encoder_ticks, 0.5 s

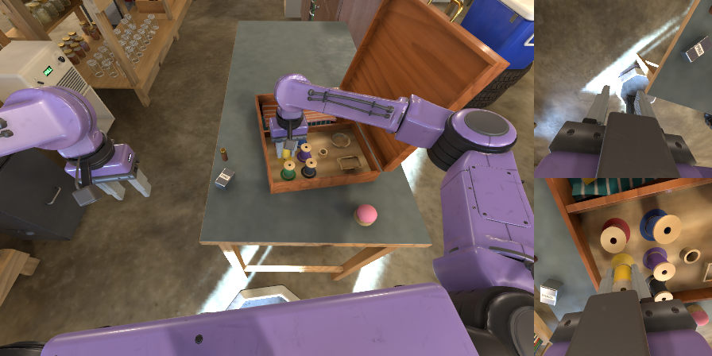R joints 91 33 84 90 -57 -102 88, 538 -116 61, 0 0 -100, 2 -100 0, 30. L joints 156 61 33 128 -38 -93 79, 389 255 162, 0 0 -100, 2 -100 0, 46. Torso joints 681. Base. Camera 119 -8 583, 53 -6 -84, -12 -99 0
3084,2421,3008,3068,1396,882,3046,30,3817,2739,2425,3508,1619,988,2949,46,681,0,0,2048

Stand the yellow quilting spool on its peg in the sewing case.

3070,2419,2999,3064,1374,905,3036,25,3817,2739,2425,3508,1619,988,2949,46,681,0,0,2048
